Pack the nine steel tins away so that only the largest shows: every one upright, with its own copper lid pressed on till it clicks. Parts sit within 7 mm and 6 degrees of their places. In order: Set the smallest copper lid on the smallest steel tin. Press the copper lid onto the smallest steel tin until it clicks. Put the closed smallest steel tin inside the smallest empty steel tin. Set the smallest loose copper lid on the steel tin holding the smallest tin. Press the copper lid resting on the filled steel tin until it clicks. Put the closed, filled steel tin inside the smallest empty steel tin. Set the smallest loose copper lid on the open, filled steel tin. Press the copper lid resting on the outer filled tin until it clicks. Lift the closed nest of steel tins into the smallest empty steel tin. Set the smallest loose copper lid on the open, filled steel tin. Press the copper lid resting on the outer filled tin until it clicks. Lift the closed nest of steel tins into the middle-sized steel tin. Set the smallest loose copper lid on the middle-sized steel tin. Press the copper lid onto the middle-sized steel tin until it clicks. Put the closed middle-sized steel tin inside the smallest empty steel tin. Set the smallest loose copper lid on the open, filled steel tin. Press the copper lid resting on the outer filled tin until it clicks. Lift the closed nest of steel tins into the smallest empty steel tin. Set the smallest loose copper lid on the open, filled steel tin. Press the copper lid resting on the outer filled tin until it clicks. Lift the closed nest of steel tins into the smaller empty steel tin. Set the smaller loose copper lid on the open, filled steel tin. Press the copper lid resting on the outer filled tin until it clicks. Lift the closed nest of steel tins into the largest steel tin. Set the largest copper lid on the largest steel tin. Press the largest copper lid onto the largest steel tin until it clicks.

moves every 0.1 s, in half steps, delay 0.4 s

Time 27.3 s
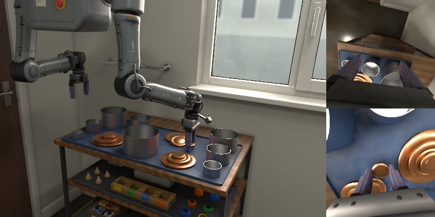C518 R539636544501600500454500411043e472559490 L387606618500600500546500589094e356556533

R432434526
R416454533e459492478
R407476537e472492463
R405492538e488492459
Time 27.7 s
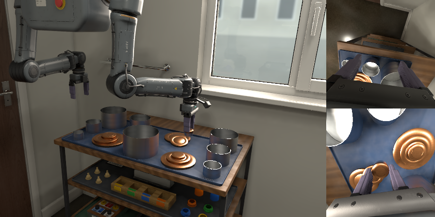C518 R534618547501600500454501411043e462559494 L387606618500600500546500589094e356556533

R404500541e499494460
R402502542e509496466
R401500540e517498473
R403500539e524500481
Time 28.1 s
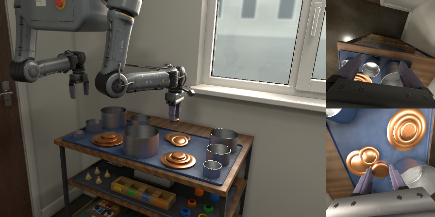C518 R514612555501600500454500411043e456557486 L387606618500600500546500589094e356556533

R403502539
R402500542
R402500542
R402500542 L500500500
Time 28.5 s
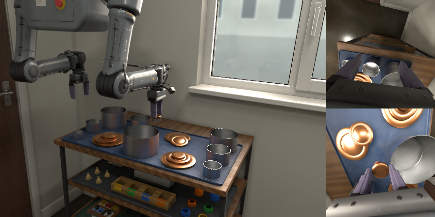C518 R492612563501600500454500411043e461556479 L387606618500600500546500589094e356556533

R404502541
R404504541
R404514541
R409528538
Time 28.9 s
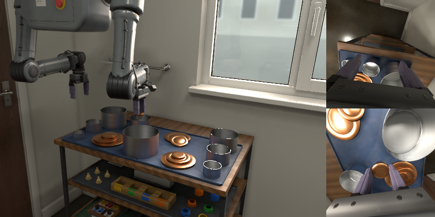C518 R468612573501600500454500411043e468558482 L387606618500600500546500589094e356556533

R427552529
R448568521
R472562512
R489546506
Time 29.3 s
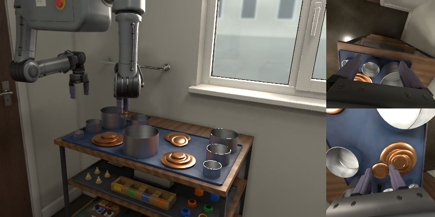C518 R449616581501600500454500411043e471559494 L387606618500600500546500589094e356556533

R498526501
hold
hold
hold
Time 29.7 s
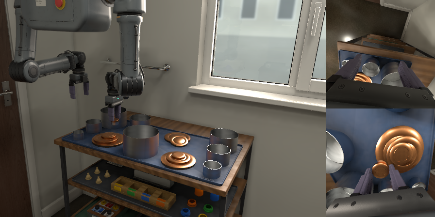C518 R442629584500600500454500411043e472559500 L387606618500600500546500589094e356556533

B499501500
B494506500
B485515500
B475524501
B467533501
